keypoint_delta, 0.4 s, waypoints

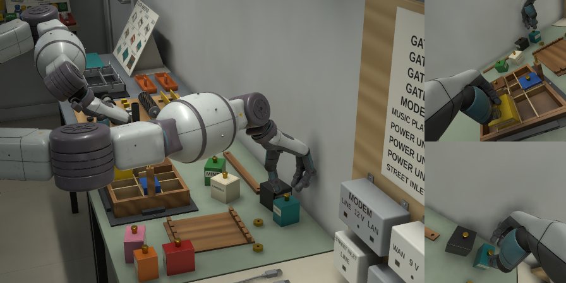R 177 749 1434, 0 100 -1, 96 0 28, 31, tips 21 32 153, 34 84 155, 9 84 154. L -288 730 1623, -1 100 3, -90 1 -44, 6, tips 21 -45 154, 34 -71 154, 9 -71 154. Base. Camera 1708, -1 40 92, 100 2 0

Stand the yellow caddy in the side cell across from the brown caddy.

R500500500495500499504500502t500499500i500500500 L500526500505501502494501497t500494499i500502500m500504498 B500500500
